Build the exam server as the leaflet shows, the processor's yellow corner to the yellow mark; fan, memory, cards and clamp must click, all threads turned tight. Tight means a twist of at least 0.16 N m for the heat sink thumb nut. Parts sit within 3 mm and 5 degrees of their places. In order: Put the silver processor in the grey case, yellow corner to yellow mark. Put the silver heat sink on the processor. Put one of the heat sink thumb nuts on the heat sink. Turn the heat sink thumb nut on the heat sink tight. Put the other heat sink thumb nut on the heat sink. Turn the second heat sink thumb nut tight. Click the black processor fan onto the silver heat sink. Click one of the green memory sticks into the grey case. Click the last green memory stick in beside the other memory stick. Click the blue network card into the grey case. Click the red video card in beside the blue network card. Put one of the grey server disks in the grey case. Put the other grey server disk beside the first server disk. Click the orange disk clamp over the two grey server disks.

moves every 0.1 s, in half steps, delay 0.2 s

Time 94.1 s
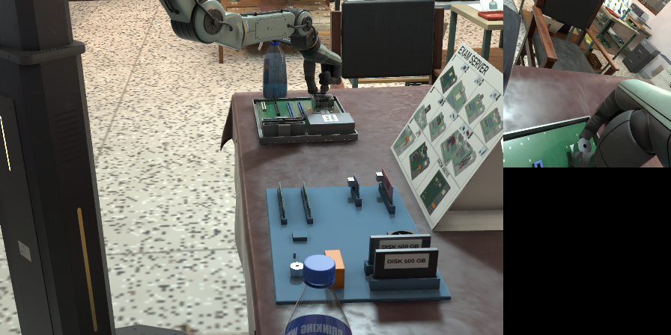C523 R545640719502600502570498571006t519538648i522572649m508552585r487549576e468568631

R500500500m500500496r500501497
Rm500500496r500501497
hold
Rm500501497r500501497
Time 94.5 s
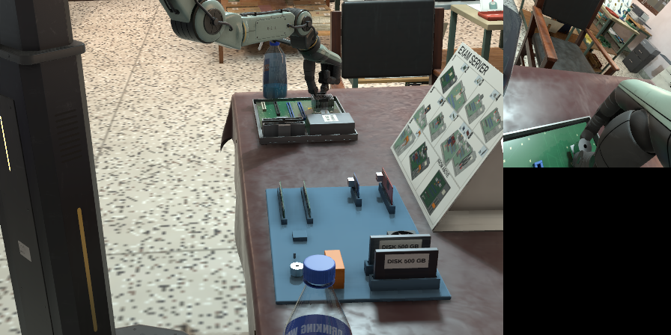C523 R545640719502600502570498571006t519538648i521572649m508553580r487549572e468568631

hold
hold
R500500500500514500500m500501499r500501498
R500500500500532500500
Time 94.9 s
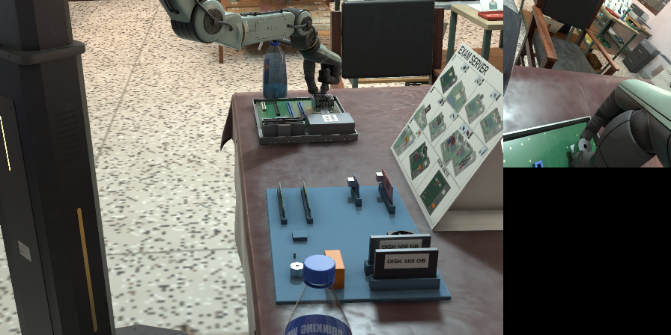C523 R545640719502600502570498571006t519538648i521572649m508554577r487550569e468568631

R500500500500544500500
R500500500500548500500
R501498498498542499500t511538484
R501498498498522499500
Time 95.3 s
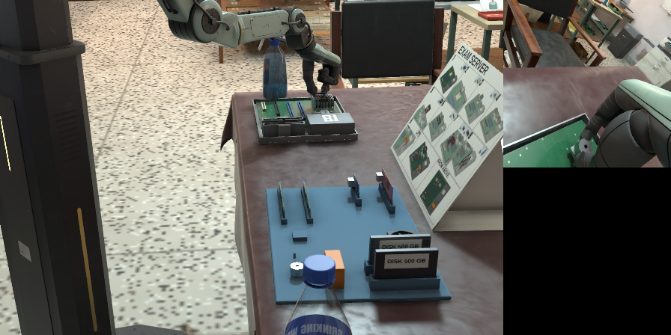C523 R545640719502600502586498551006t514538647i522571649m508554576r487551567e466567634

hold
Rt515538484
hold
Rt511526491i503476490
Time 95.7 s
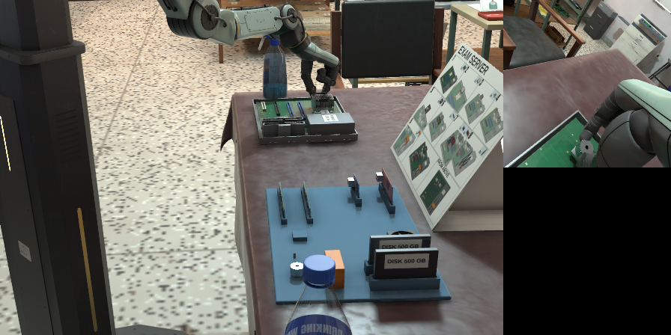C523 R545640719502600501592498538006t512538647i523571649m508554576r487551567e465566636

Rt502506498i500494498
Rt499500500i501500500
R501500496500502500500t499500500i501500500
Ri501500500
Rt501500500i500500499
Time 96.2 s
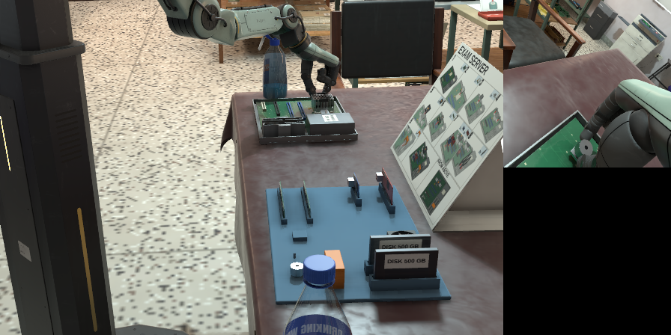C523 R545639719502600501593497538010t512536648i522573650m508554576r487551567e465566636

Rt501497499i500503499
Rt504495500i499505500m500499505r500498505
Rt505496501i497506501m500498509r500498506
Rt505499502i498503501m500498509r500499506
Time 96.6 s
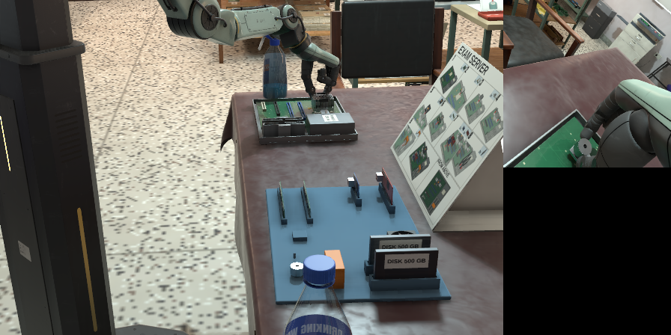C523 R545640719502600501593498538013t513533647i522576649m508554577r487551568e465566636

Rm500499507r500499507
Rt502501500r500499506
Rm500500503r500499505
Rm499501502
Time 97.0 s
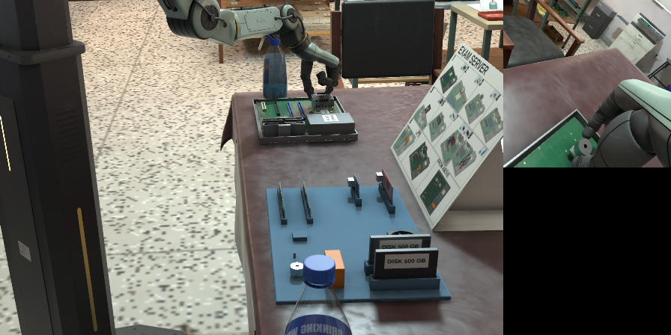C523 R545640719502600501593498538015t518532649i520580650m508552587r487549577e465566636

Rt501500500
hold
Rm500500501
R500500500500494500500
R500500500500476500500
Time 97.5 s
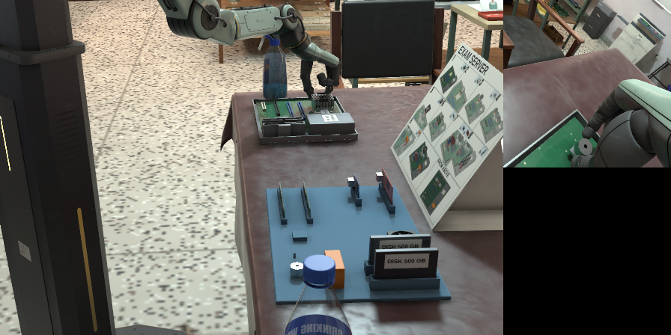C523 R545640719502600501593498538015t519532648i521580650m508553589r487548579e465566636

R501500498500458500500
R501500498500452500500
R500500500502454501500
R501498498502470501500
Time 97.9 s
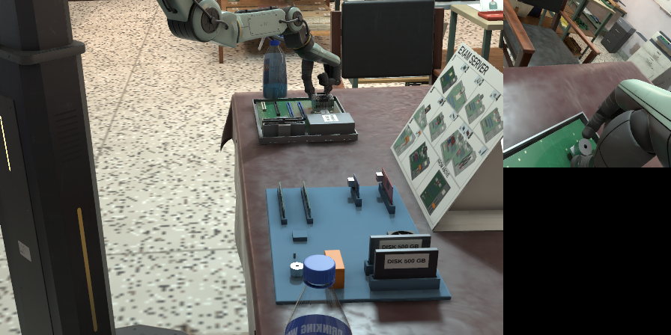C523 R545640719502600501579498561015t519532648i521580650m508552589r487548579e467568633

hold
R500500500
Ri500499500
Rt500504500i500495500
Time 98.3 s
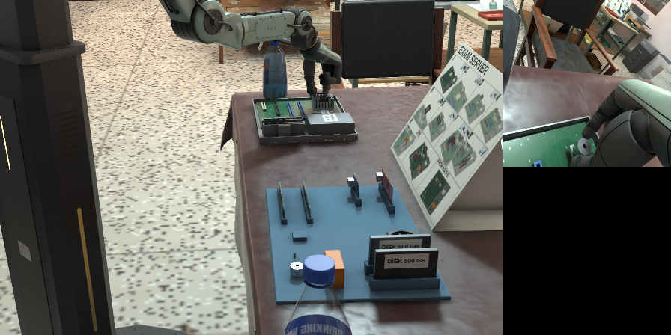C523 R545639719502600502570498571015t519532648i521580650m508552589r487548579e468568631

hold
Rt500504500i501494500
Rt500499500i501494500
Ri501494500
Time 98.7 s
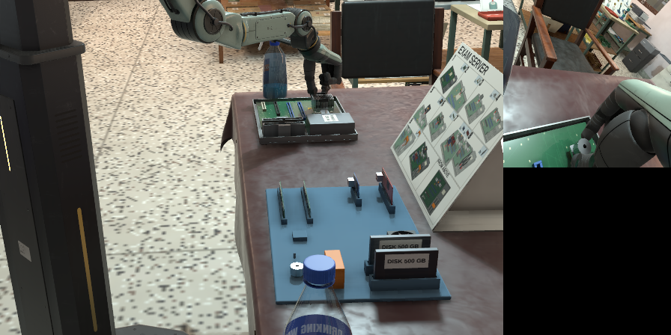C523 R545639719502600502571498571010t520535649i521574651m508552590r487548579e468568631

Rt501512497i502488496m500500499r500500499
Rt503528491i505474489m500500496r500500497
Rt504540483i507463480r500500496
Rt505539483i506463480m500500496
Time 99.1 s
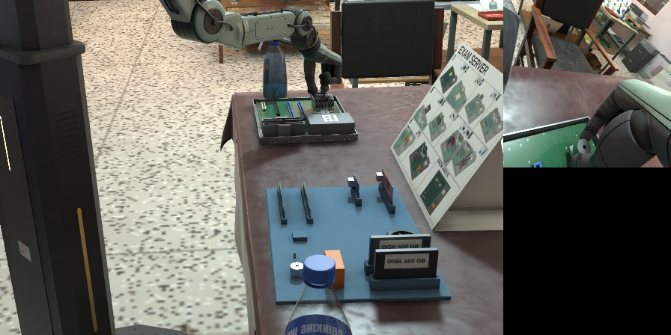C523 R545639719502600502571498571007t520536648i523571650m508553588r487548578e468568631

R497500501500498500500t505539483i504462479m500500496r500500497
Ri506462480m500500496r500500497
Rm500500496r500500497
Ri507463481m500500496r500501497
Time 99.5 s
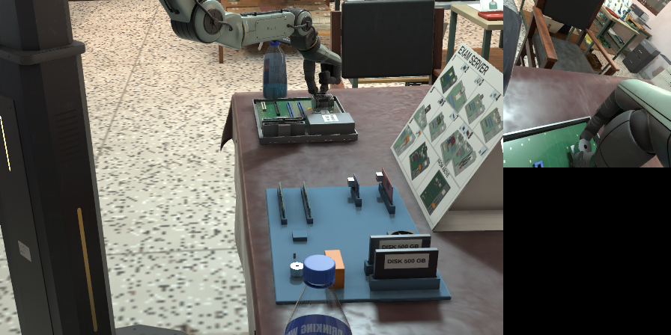C523 R545640719502600502570498571006t518537648i522571650m508553583r487548574e468568631

R500500500t507539483m500500496r500501497
hold
Ri507462480m500501497r500501497
hold
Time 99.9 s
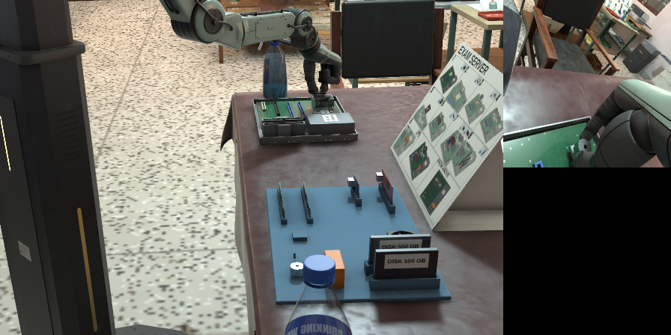C523 R545640719502600502570498571006t518537648i522571650m508553578r487549570e468568631

hold
R500500500500520500500r500502499
R498500499500540500500
R498500499500548500500
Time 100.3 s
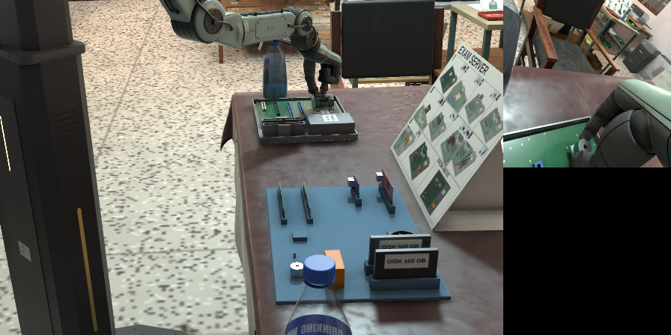C523 R545640719501600502574498567006t518537648i522571650m508554576r487551568e468568632

R501500498498548499500
R502498497498534499500t513539483i506463481
R502498497498516499500
Rt517539483
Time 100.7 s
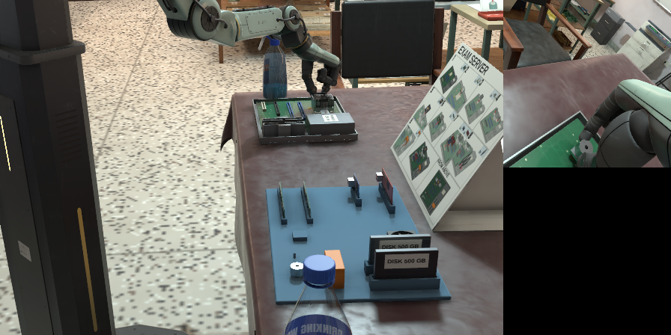C523 R545640719502600501592498539005t512538647i523570650m508554576r487552567e465567636

hold
hold
R501498496500510500500
R501500496500524500500t518540482i506464481
R501500496498524499500
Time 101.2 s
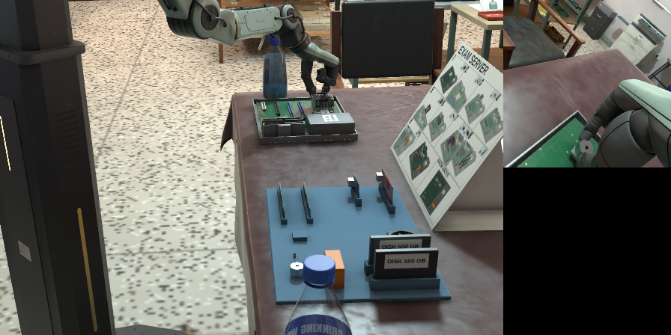C523 R545640719502600501593497537006t513538648i523570650m508554576r487552567e465566637

hold
R504500491497504501500t508537483
Rt494517492i507468483
hold
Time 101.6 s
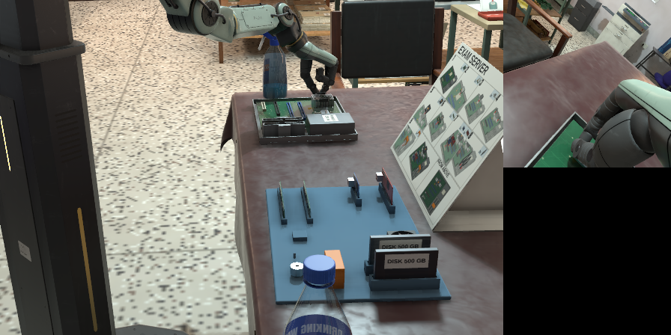C523 R546639721503600501597496525000t531558641i522565648m508554576r487552567e466564640

R494500491t492510496i505475488m500501499
R496500499t493504499i504480491r499500499
R498496503t493501500i503483493m500500501r499500500
R498490503t491494504i501493498m500498504r500498505
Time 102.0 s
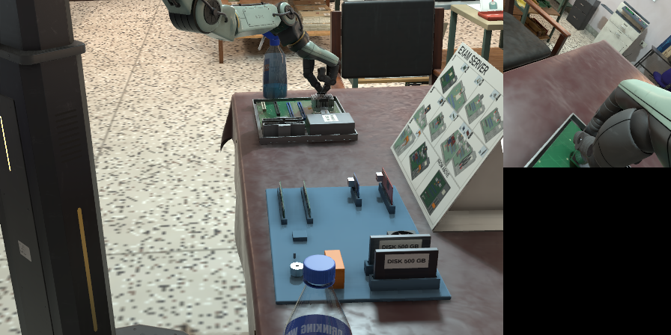C523 R546639721503600501597497525000t532559642i522564648m508554575r486552567e466563641

R498484503t489483506i499506501m500499508r501495509
R497482505t489480506i499510501m500499508r501497509
R496480502r500499507
R499480497t494487502i499509501r500501504
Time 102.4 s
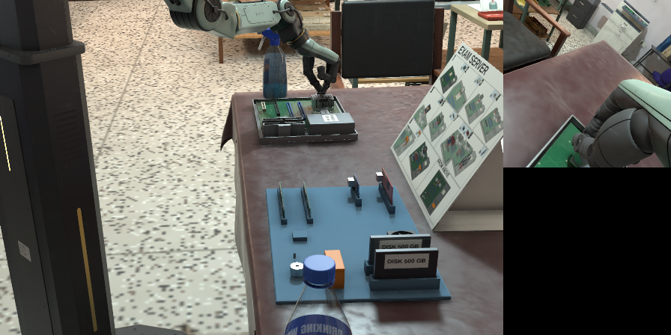C523 R546636722503600501597497525000t525546647i522569649m508553583r487548575e466563641

R502486497t497490501i498509501m500500503
R502494497t498491500i498509500r500500501
Rt500495500i499506500m500500503
Rm500500502
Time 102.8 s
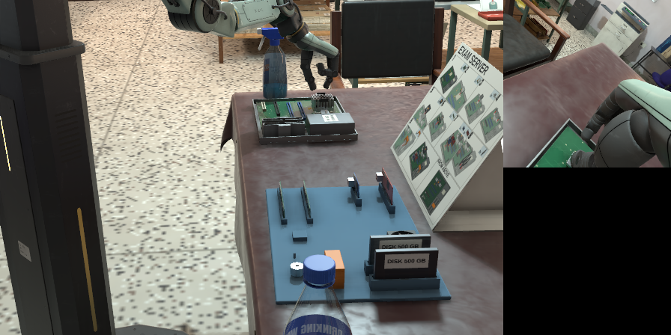C523 R546633721503600500597497525016t519532649i520581650m508553587r487548579e466564640

Rm500500502
R499490490500502500500
R498474474500504500500
R494470448500508500500
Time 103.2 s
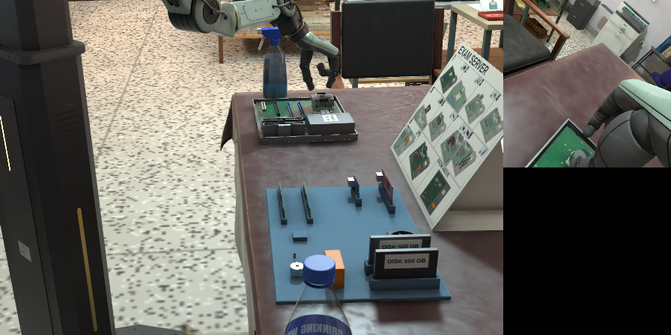C523 R545633721503600500597497525020t520529649i520583650m508553589r487548579e465565639

R489476420500512500500
R487482402500514500500
R487488395499516502500
R487494395499516502500
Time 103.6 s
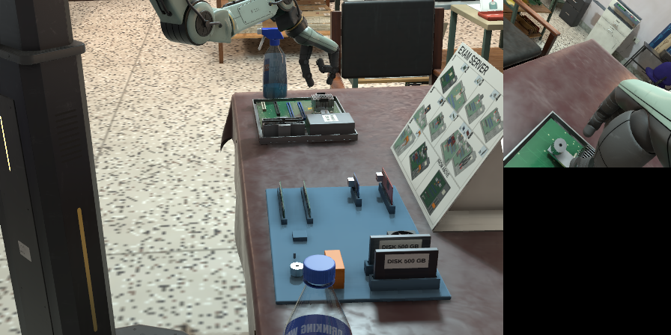C523 R544627707503600501598497518020t520529649i520584650m508553589r487548579e459573627

R487496395499516502500
R487498395497516501500
R487498395497516501500
R487500395497518501500
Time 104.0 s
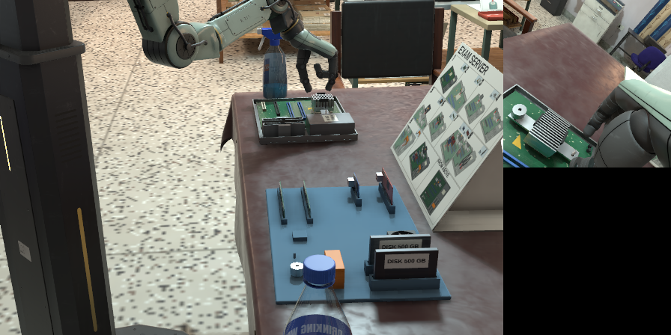C523 R540625681503600501600497504020t520529649i520584650m508553589r487548579e450580613

R487502395497518501500
R487502395499516502500
R487504395499516502500
R487504395498516499500
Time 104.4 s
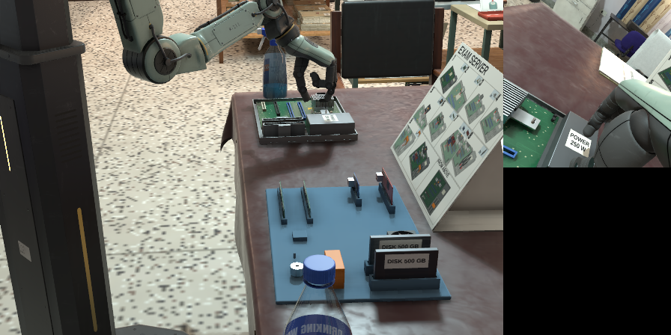C523 R538625661503600500600497493020t520529649i520584650m508553589r487548579e441584600

R487502395498516499500
R487504395497516501500
R487506395497516501500
R486504396497516501500
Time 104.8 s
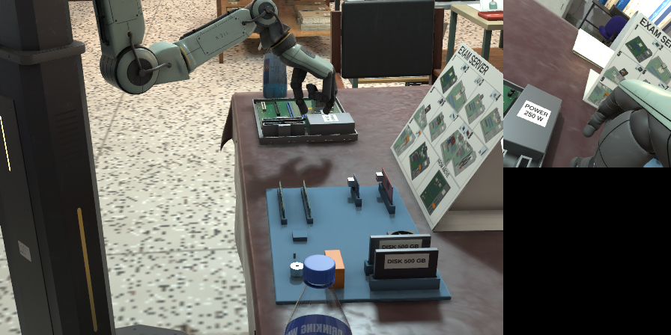C523 R535625637503600500598497481020t520529649i520584650m508553589r487548579e431585591

R486504396497516501500
R486506396498518499500
R487506395498518499500
R488506396497516501500
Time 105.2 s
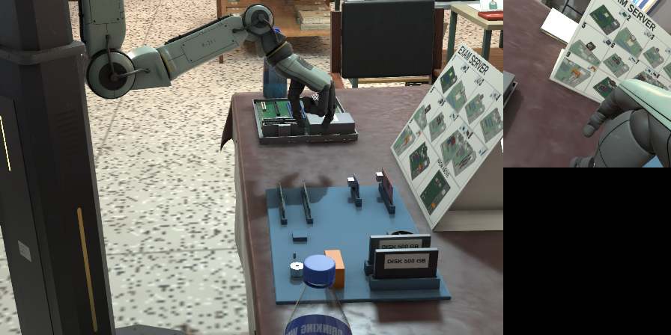C523 R532626614502600500595498470020t520529649i520584650m508553589r487548579e420584587

R487506397497516501500
R486508396498516499500
R487506395498516499500
R487506395497516501500
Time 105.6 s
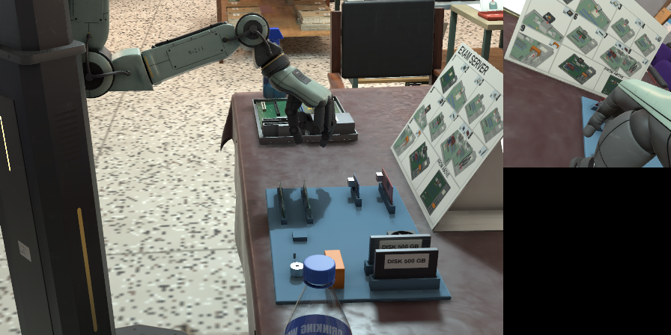C523 R528627591502600500591498458020t520529649i520584650m508553589r487548579e413583589

R488508396497516501500
R488510396497516501500
R488508396497518501500
R488506396497518498500
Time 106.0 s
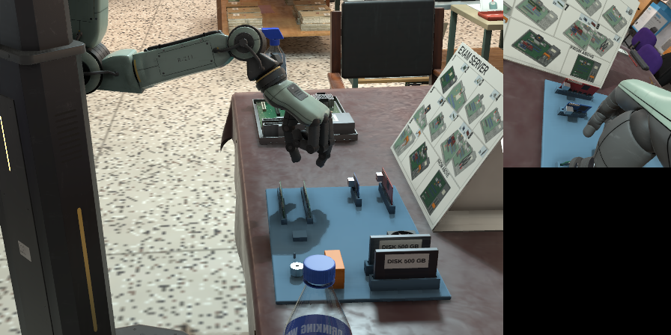C523 R525629567502600500585498447020t520529649i520584650m508553589r487548579e412583594

R487508395497516498500
R487510395497516501500
R487510395497516501500
R487510395497516501500
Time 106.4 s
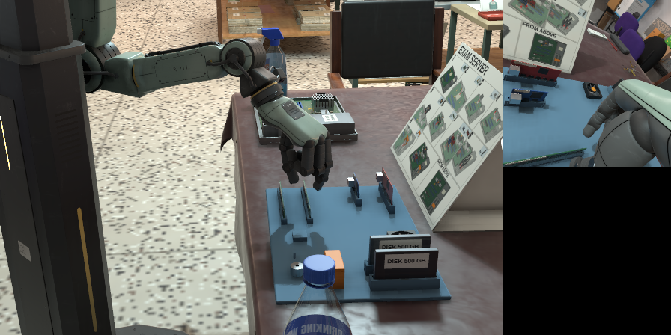C523 R522630544502600499578498437020t520529649i520584650m508553589r487548579e418584596

R488510396497516501500
R488510396497518501500
R488512396497518501500
R489514398497516501500
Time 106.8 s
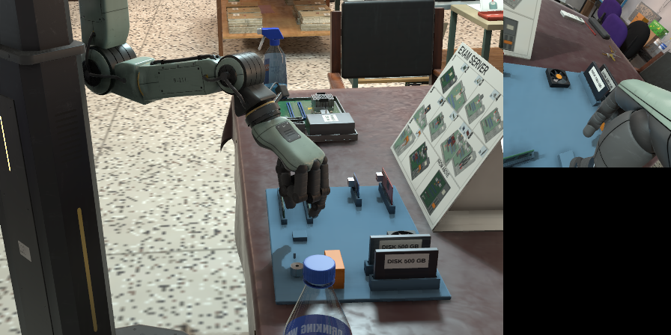C523 R519633518502600499568498427020t520529649i520584650m508553589r487548579e427585592

R489514406497514501500
R492514427497512501500
R495516453499508502500
R498512474
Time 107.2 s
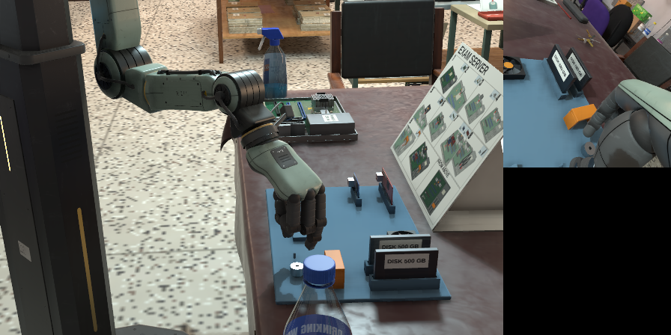C523 R517636500502600499561498421020t520529649i520584650m508553589r487548579e435584584

R499506490
hold
hold
hold
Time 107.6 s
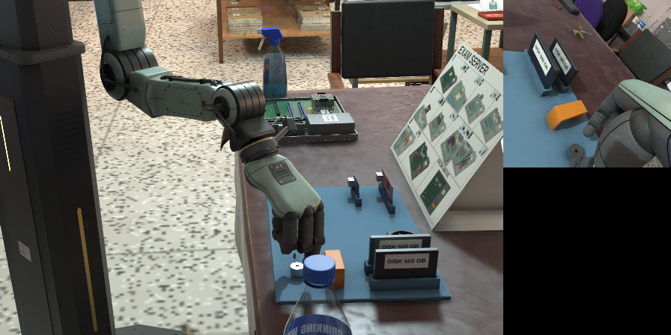C523 R516638495501600498559498419020t520529649i520584650m508553589r487548579e437584582

hold
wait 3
R500514500
R500526500
R500528500
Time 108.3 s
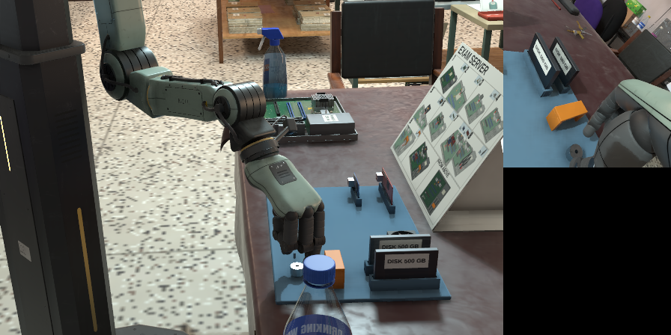C523 R516640495501600498559498419020t520529649i520584650m508553589r487548579e437584582

R500524500
R500514500
hold
hold
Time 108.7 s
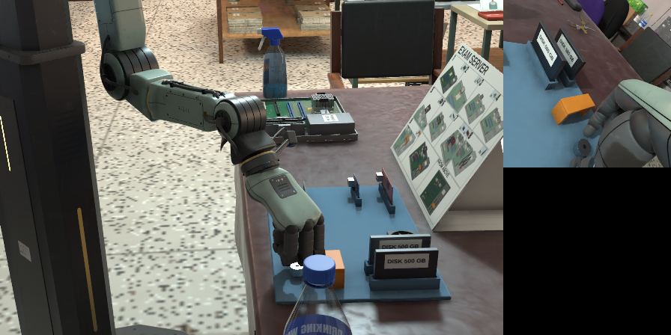C523 R516644495501600498559498419020t520529649i520584650m508553589r487548579e437584582

Rt500502500i500498500
Rt499505500i500495500
hold
Rt500505500i501495500
Rt500504500i500495500
Rt500504500i500495500
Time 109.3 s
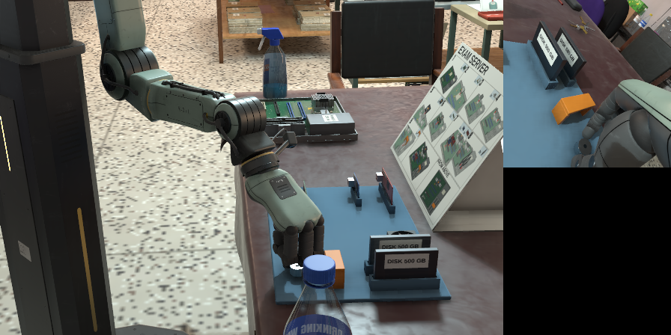C523 R516644495501600498559498419011t519535649i521578650m508553589r487548579e437584582

Rt500504500i500495500
Rt500501500i500498500
Rt501506498i501493498m500500499r500500499
Rt501512496i502487496m500500496r500500496
Rt502516495i503484495
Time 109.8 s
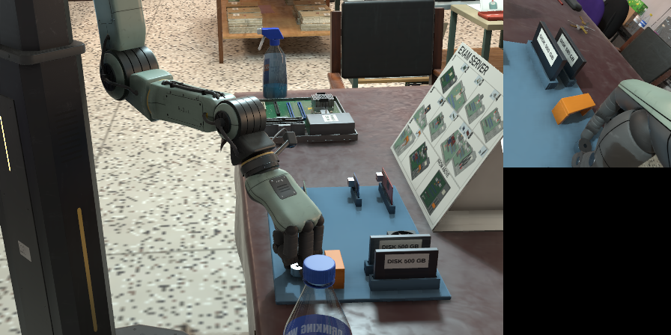C523 R516644495501600498559498419008t519537649i521575651m508553589r487548579e437584582

Rm500500496r500500496
Rm500500496r500500497
Rt501515496i502484495m500500496r500500497
Rm500500496r500501497
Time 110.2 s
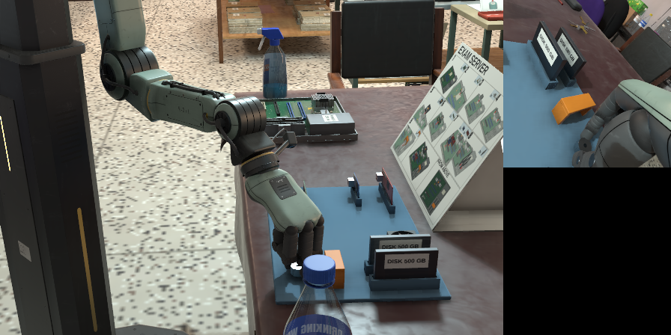C523 R516644495501600498559498419007t520538648i522574650m508553585r487548575e437584582

hold
Rm500500496r500501497
hold
Rm500500497r500501497
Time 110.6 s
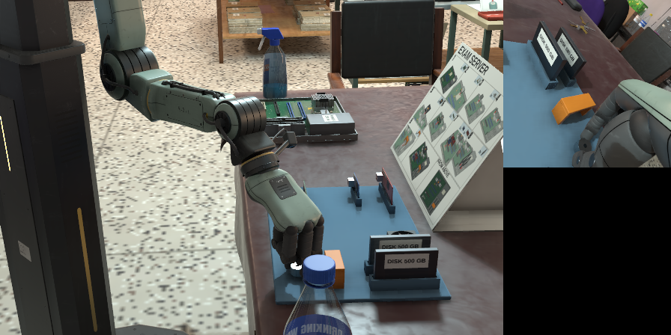C523 R516644495501600498559498419007t519538648i521573650m508553580r487549571e437584582

R500496500m500501498
R502482501
R502466508m500501499r500502499
R505460532500494500500
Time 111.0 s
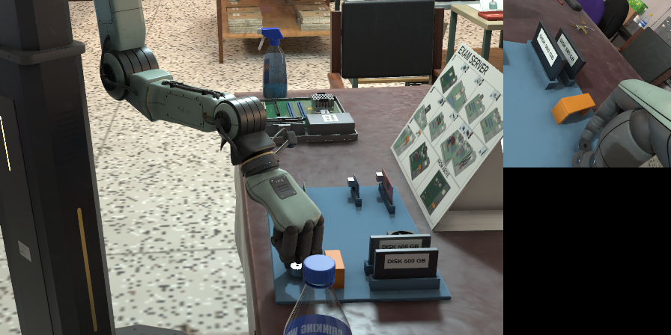C523 R516643495501600498559498419007t519538648i521573650m508554576r487550568e437584582

R509462559500488500500
R513468581500484500500
R516474595500480500500
R517482600500478500500
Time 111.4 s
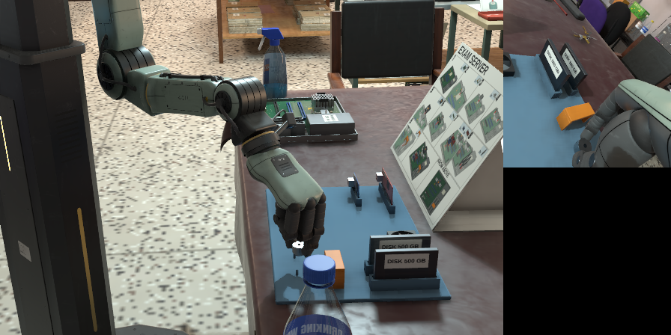C523 R518635504502600498564497423007t519538648i521573650m508554576r487552567e432585587

R516486602502478501500
R516488602503480499500
R516490602503480499500
R517492603503478499500
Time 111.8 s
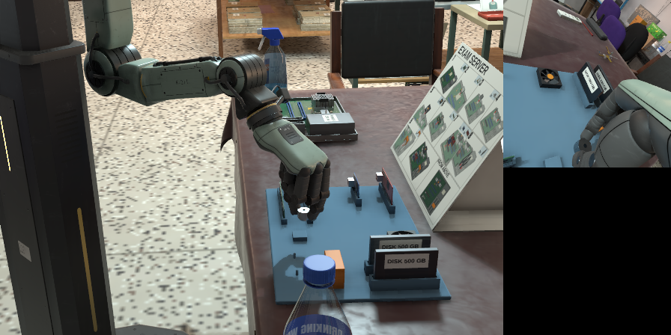C523 R522630529502600497576497435007t519538648i521573650m508554576r487552567e423585594

R517494603503478499500
R517496603503478499500
R517496603503478499500
R516496605503478499500
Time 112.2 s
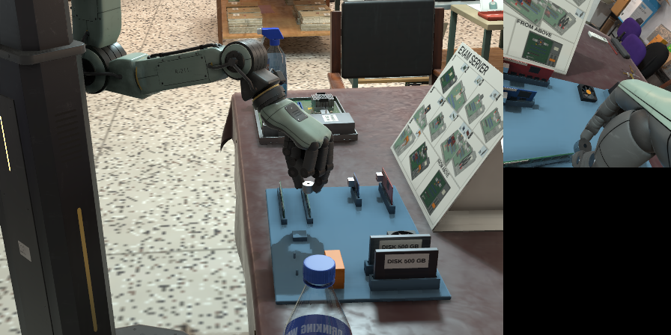C523 R525629549502600497585497447007t519538648i521573650m508554576r487552567e416584595

R516496605503478499500
R517498603503478499500
R517498603502478501500
R517498603502478501500
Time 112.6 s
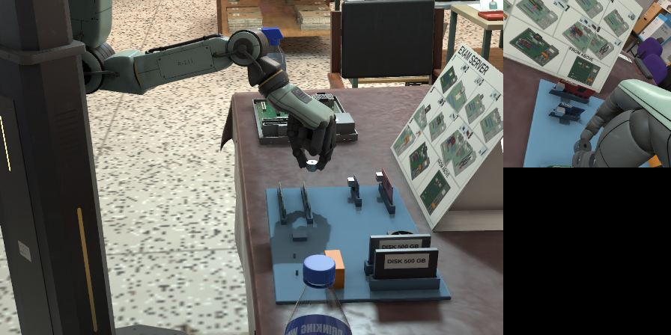C523 R529628572503600498592497461007t519538648i521573650m508554576r487552567e413583592

R517500603503480499500
R519500604504480501500
R518500606504478501500
R516502605503478499500
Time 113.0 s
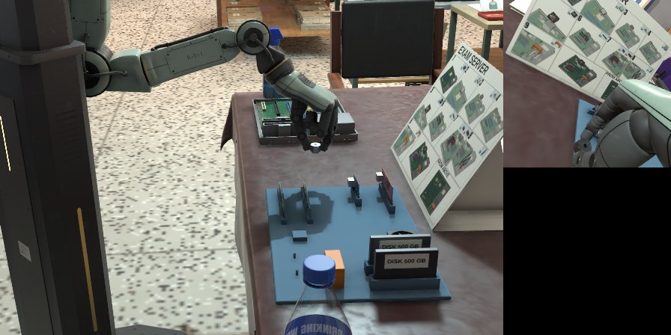C523 R532627595503600498597497476007t519538648i521573650m508554576r487552567e417584588

R519500604503478499500
R519502604502478501500
R519502604502478501500
R517502603503478499500
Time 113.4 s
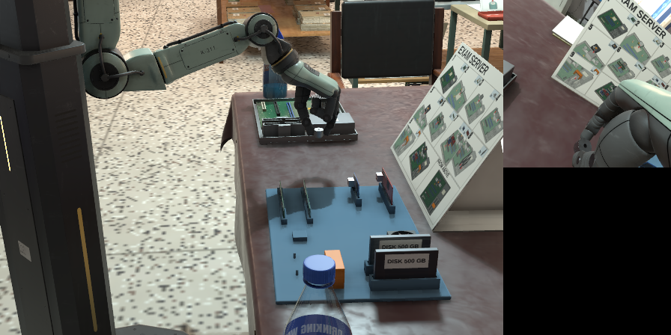C523 R537627621503600498600497494007t519538648i521573650m508554576r487552567e425585589

R516502605503478499500t502516496
R516504605502478501500
R519504604502478501500
R519506604503478499500
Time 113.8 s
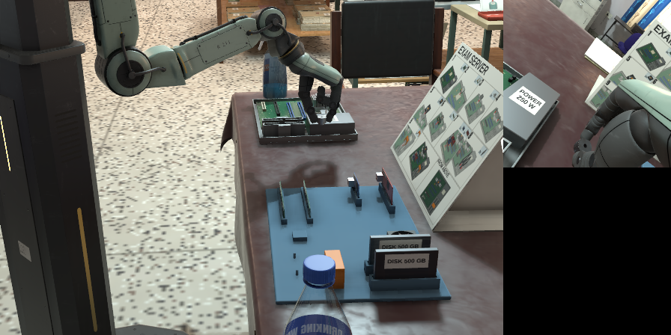C523 R540628641503600499600497509007t519538649i521574650m508554576r487552567e436584594

R517506603503480499500
R517508603502480501500
R517510603503478499500
R517512596503480499500
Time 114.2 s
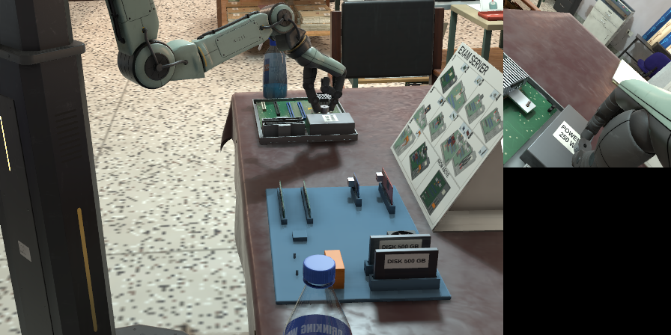C523 R544629667502600499596498526007t520538649i521574650m508554576r487552567e447582604

R513514584503482499500
R509518559503488499500
R505520532503494499500
R503512514
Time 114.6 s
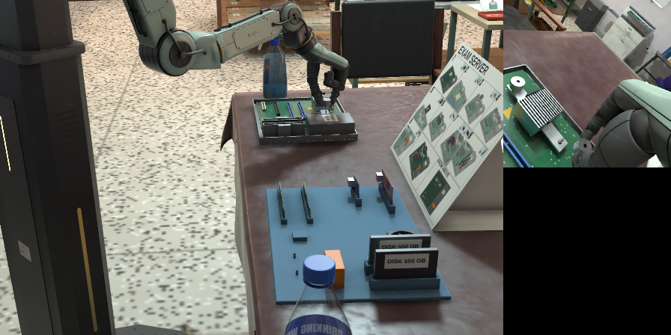C523 R547633685502600500592498538007t520538649i521574650m508554576r487552567e455579612

hold
R500502500500500500500
hold
hold
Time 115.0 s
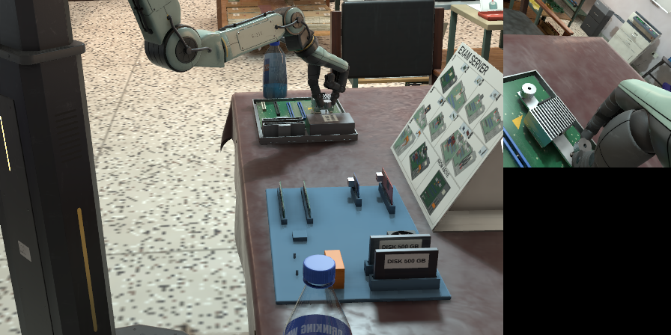C523 R547634687502600501592497539007t520538649i521574650m508554576r487552567e455579613

hold
R498502499
R498506499
R497508501
R499506502
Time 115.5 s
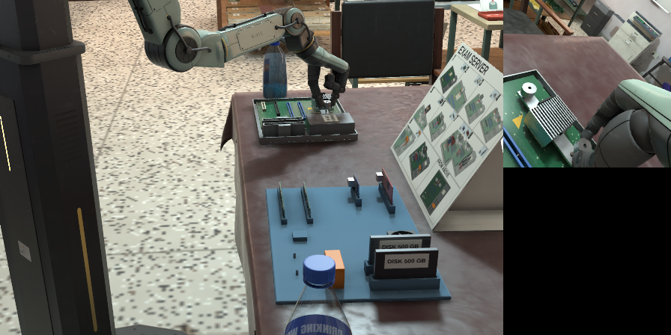C523 R547635687502600501592498539007t520538649i521574650m508554576r487552567e455579613

R500506500
R501506498
R501510498
R500512500
